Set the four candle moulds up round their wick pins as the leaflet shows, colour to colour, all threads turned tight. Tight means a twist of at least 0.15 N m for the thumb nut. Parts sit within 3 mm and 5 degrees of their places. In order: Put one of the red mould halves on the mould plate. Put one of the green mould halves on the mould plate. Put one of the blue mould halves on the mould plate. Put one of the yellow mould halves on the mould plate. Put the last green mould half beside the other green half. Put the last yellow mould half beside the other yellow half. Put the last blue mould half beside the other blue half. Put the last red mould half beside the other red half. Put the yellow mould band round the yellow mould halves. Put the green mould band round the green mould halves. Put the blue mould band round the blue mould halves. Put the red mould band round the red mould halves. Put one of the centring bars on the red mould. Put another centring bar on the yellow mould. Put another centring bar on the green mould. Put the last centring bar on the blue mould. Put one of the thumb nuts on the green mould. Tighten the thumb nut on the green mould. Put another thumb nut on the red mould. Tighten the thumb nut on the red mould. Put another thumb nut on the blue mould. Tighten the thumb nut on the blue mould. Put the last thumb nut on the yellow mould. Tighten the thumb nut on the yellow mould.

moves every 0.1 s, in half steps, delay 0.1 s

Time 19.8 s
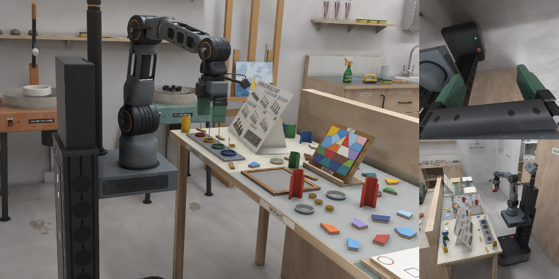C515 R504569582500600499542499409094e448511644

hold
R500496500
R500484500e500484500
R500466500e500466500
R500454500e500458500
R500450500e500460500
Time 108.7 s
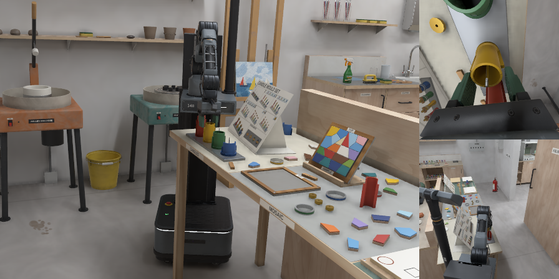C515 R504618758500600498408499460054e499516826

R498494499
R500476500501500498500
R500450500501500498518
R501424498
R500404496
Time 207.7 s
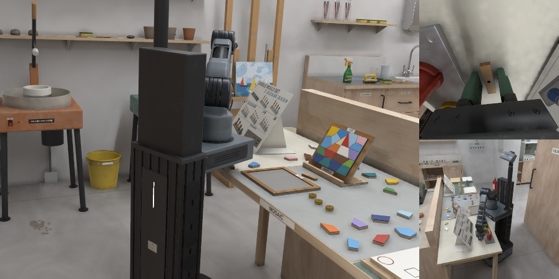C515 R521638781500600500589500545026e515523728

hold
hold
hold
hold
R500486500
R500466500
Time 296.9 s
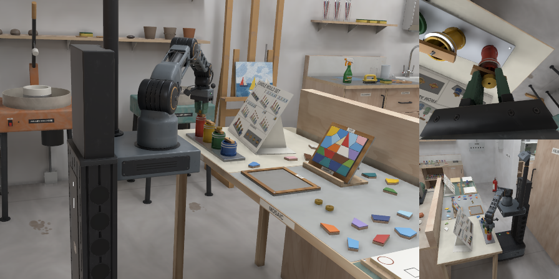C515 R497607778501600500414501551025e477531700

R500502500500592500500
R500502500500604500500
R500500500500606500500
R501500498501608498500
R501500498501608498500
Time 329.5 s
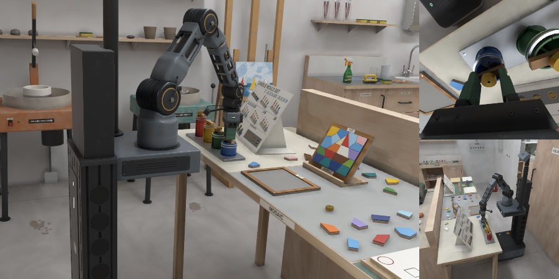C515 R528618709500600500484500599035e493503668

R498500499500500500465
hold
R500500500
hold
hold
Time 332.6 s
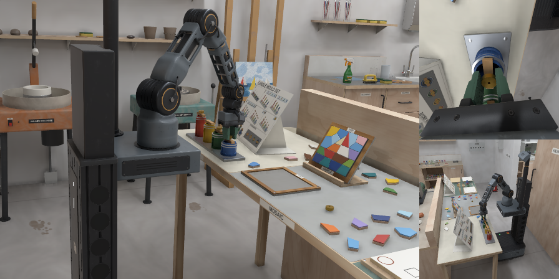C515 R528618709500600500410501456024e493503668

R500498500500608500500
R500498500498602499510
R500498500500534500500
R500498500500446500500
R500498500500404500500
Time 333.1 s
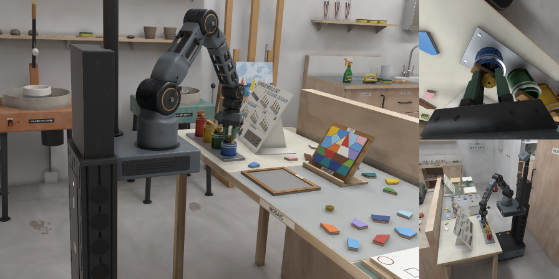C515 R528618709500600500406500534024e493503668

R500498500502392501500
R500500500502392501500
R500500500500392500500
R500500500500394500500
R500500500500392500500
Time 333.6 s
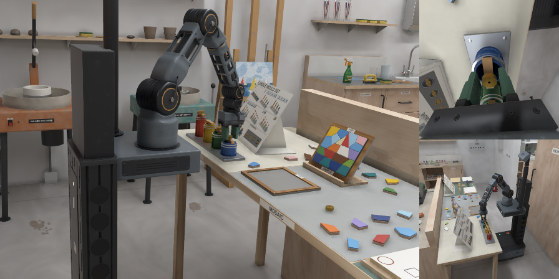C515 R528618709500600500414500449034e493503668

R501500498500392500500
R500500500501394503500
R500500500501394503500
R500500500500394500500
R498500499500392500500
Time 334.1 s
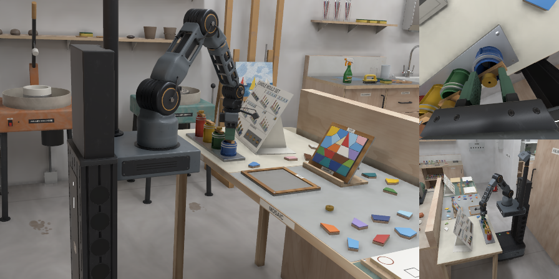C515 R528618709500600500510500400034e493503668

R498500499502392501500
R500500500502394501500
R503500499500392500500
R500500500500390500500
R500500500502392501500
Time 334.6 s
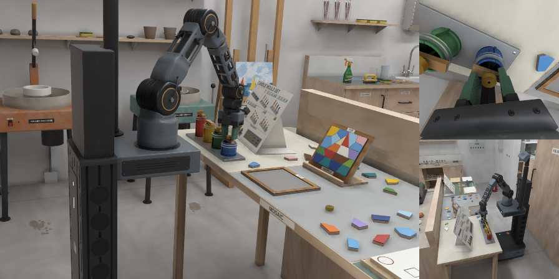C515 R528618709500600500590500457034e493503668

R500500500502392501500
R500500500500394500500
R500500500500392500500
R500500500502392501500
R500500500502392501500
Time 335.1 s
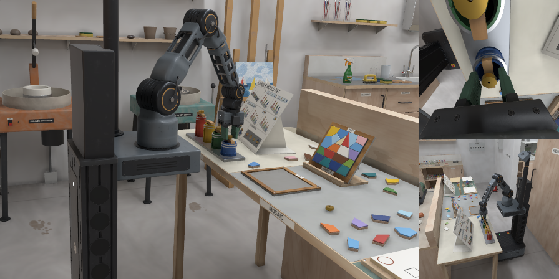C515 R528618709500600500584500555034e493503668

R500500500500394500500
R500500500500392500500
R500500500502392501466
R501500498502394501500
R501498498500396500500
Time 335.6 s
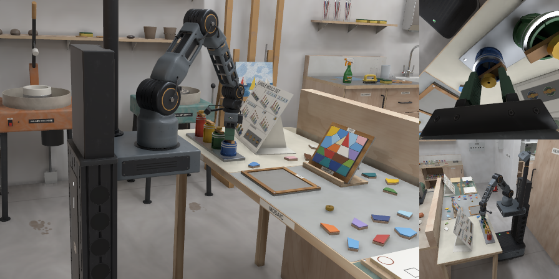C515 R528618710500600500506500600034e493504669

R500498500500428500500
hold
hold
R500500500500500500500
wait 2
R500500500500546500500
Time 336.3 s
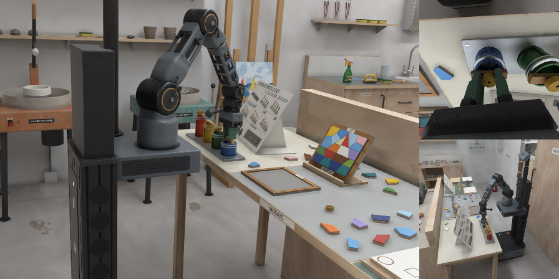C515 R528618709500600500446500584023e493503668

R500500500500592500500
R500500500500606500500
R500500500498606499500
R500500500498606499500
R500500500498608499500
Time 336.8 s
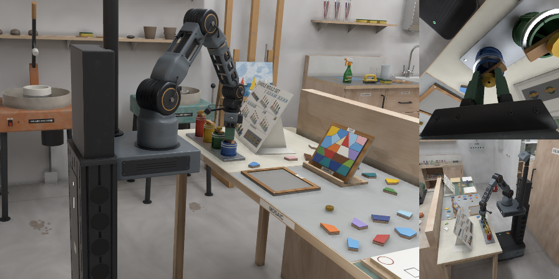C515 R528618709500600500519500598023e493503668

R500500500498608499500
R500500500498606499500
R500500500498606499500
R500500500497608501500
R500500500497608501500
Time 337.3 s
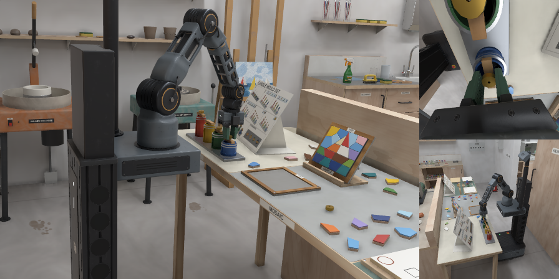C515 R528618709500600501594500535023e493503668

R500500500497608501500
R500500500497608501500
R500500500498608499500
R500500500500608500500
R500500500500608500500
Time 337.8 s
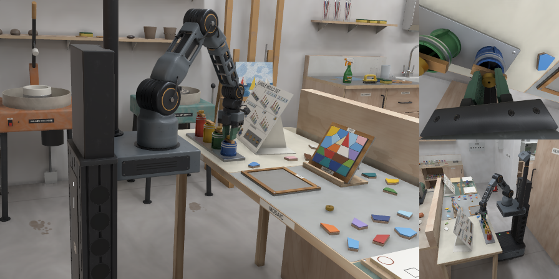C515 R528618709500600500578500438023e493503668

R500500500498606499500
R500500500498608499500
R500500500498608499500
R500500500498608499500
R500500500497608501500
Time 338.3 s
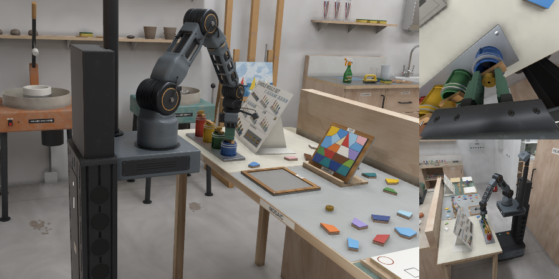C515 R528618709500600501487501401023e493503668

R500500500497608501500
R500500500497608501500
R500500500497608501500
R500500500497606501500
R500500500497608501500
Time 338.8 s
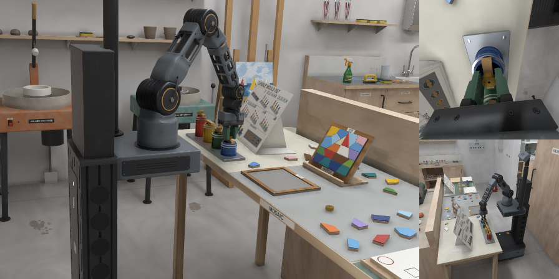C515 R528618709500600501408500460023e493503668

R500500500497608501500
R500500500498592499511
R500500500500516500500
R500500500500434500500
R500500500500398500500
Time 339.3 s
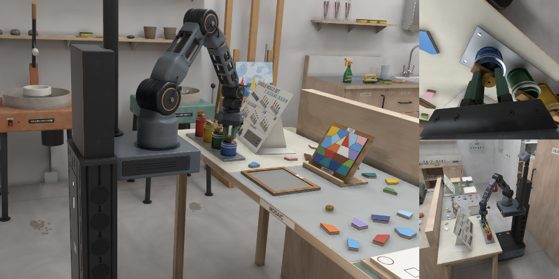C515 R528618709500600500405500532023e493503668

R500500500500392500500
R500500500500392500500
R500500500501392503500
R500500500501394503500
R501500498500392500500
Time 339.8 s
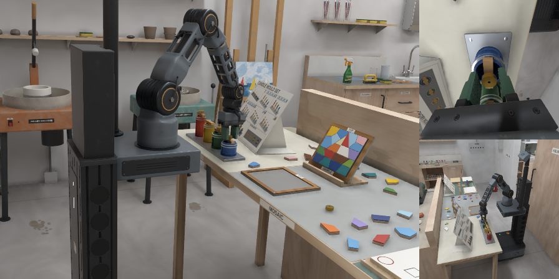C515 R528618710500600500416500445034e493504669

R499500497500392500500
R500498500502392501500
R500498500502394501500
R500500500502394501500
R500500500500392500500
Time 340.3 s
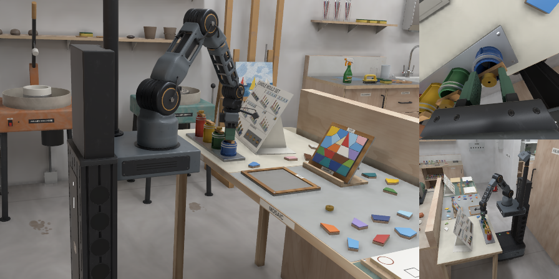C515 R528618709500600500513500401034e493503668

R500500500500392500500
R500500500502394501500
R500500500502394501500
R500500500500392500500
R500500500500392500500
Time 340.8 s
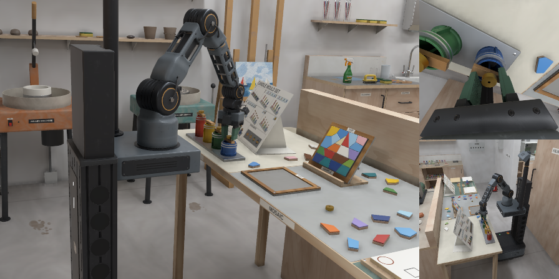C515 R528618709500600500587500451034e493503668

R500500500500394500500
R500500500502394501500
R500500500502392501500
R501500498500394500500
R501500498500392500500
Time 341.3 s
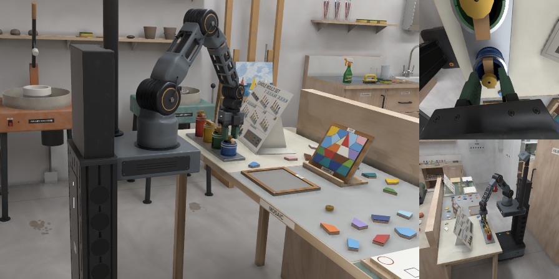C515 R528618709500600500581500558034e493503668

R500500500502392501500
R500500500502392501500
R500500500500392500466
R500500500500392500500
R500500500502402501500
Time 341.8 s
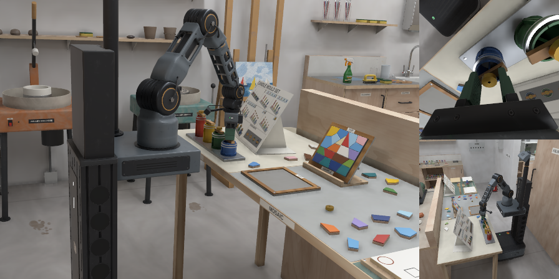C515 R528618709500600500491500600034e493504668

R500500500502440501500
hold
R500498500500496500500
hold
hold
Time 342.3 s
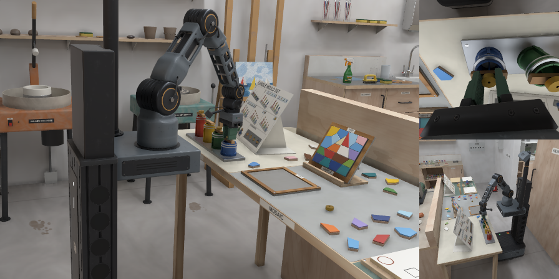C515 R528618709500600500446500584023e493503668

hold
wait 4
R500496500500546500500
R500496500498592499500
R500496500498606499500
R500496500498606499500
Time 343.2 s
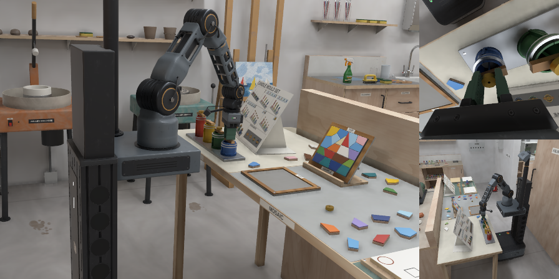C515 R528618709500600500488500599023e493503668

R500496500498608499500
R500496500498608499500
R500496500498608499500
R500496500497608501500
R500496500497606501500
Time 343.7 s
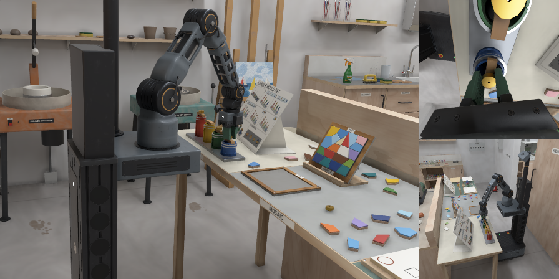C515 R528618709500600501579499561023e493503668

R500496500497606501500
R500496500497606501500
R500496500498608499500
R500496500498608499500
R500496500498608499500
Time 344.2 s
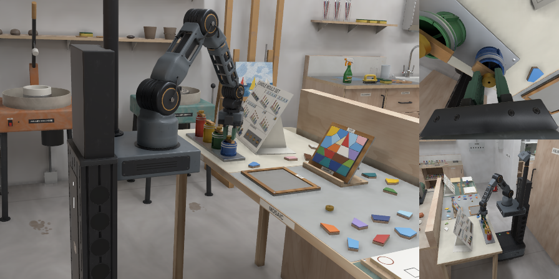C515 R528618709500600500594500465023e493503668

R500496500498608499500
R500496500498608499500
R500496500498608499500
R500496500498606499500
R500496500498608499500
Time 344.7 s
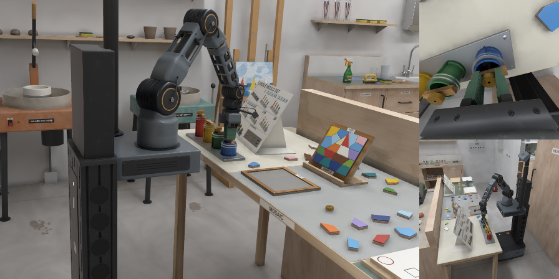C515 R528618709500600500528500404023e493503668

R500496500498610499500
R500496500498608499500
R500496500498606499500
R500496500498608499500
R500496500497608501500
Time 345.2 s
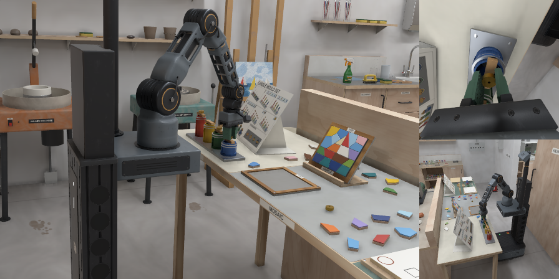C515 R528618709500600500425501434023e493503668

R500496500497608501500
R500496500498606499500
R500496500500606500500
R500496500500592500511
R500496500500518500500
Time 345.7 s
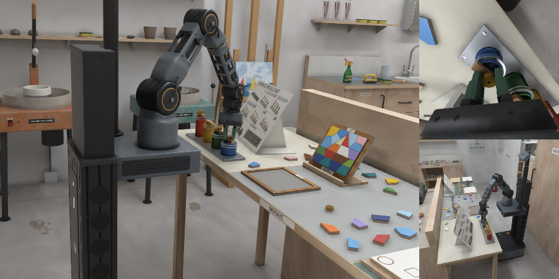C515 R528618709500600500402500520023e493503668

R500496500500436500500
R498498499500400500500
R498502499500390500500
R498502499500392500500
R500500500499392502500
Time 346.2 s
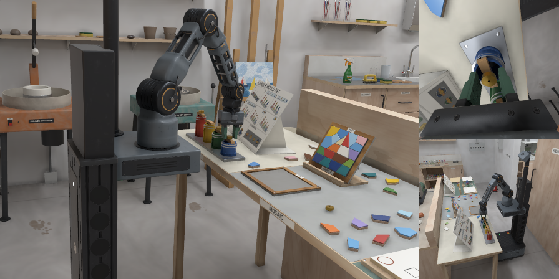C515 R528618709500600500407500464034e492503668

R500500500501392503500
R500500500502392501500
R501500498500394500500
R500500500500394500500
R500500500502392501500
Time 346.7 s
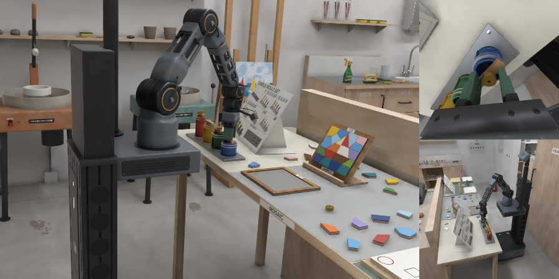C515 R528618709500600500483500401034e493503668

R500500500502392501500
R500498500500392500500
R500500500500392500500
R500500500502392501500
R501500498502394501500
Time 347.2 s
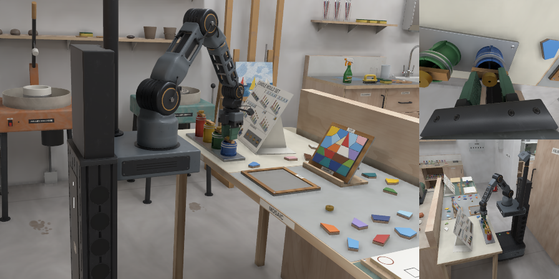C515 R528618710500600500569500427034e492503668

R501500498500394500500
R500500500500392500500
R500500500500394500500
R500500500500392500500
R500500500502392501500
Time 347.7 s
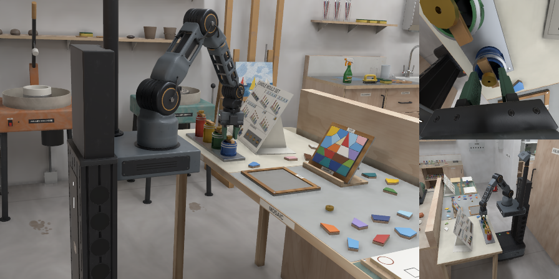C515 R528618709500600500595500531034e493503668

R500500500502392501500
R500498500500392500500
R500498500500394500500
R500500500502392501500
R500500500502394501466
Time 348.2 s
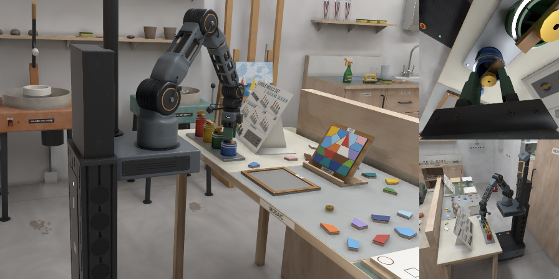C515 R528618709500600500523500597034e492503668

R500500500500392500500
R500500500500400500500
R500500500502438501500
R500500500502478501500
hold
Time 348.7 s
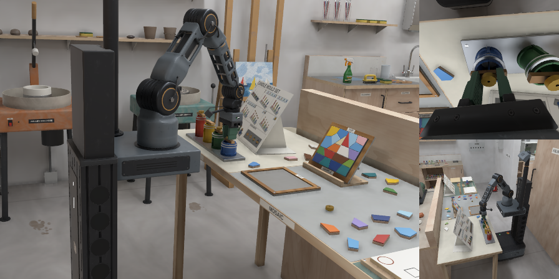C515 R528618709500600500447500585025e493503668

hold
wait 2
R500500500498546499500
R500500500498592499500
R500500500498608499500
R500500500498608499500
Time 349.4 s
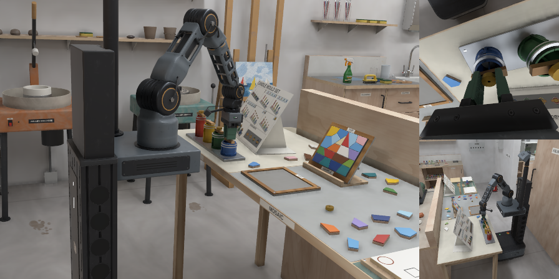C515 R528618709500600500468500595024e493503668

R500500500498606499500
R500500500498608499500
R500500500498608499500
R500500500498606499500
R500500500499606502500
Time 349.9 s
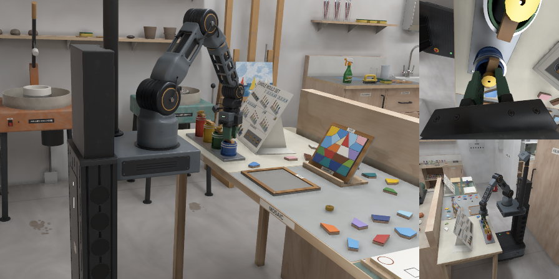C515 R528618709500600500565500576024e493503668

R500500500499608502500
R500500500498610499500
R500500500498608499500
R500500500500608500500
R500498500500608500500
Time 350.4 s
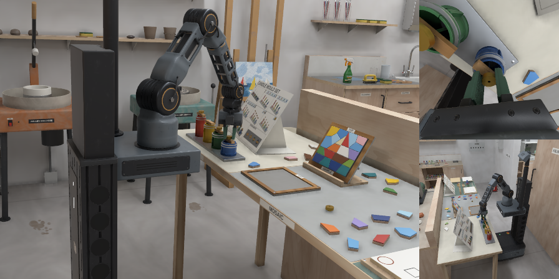C515 R528618709500600500597500474023e492503668

R500498500500606500500
R500498500500608500500
R500498500500608500500
R500498500498608499500
R500498500498608499500
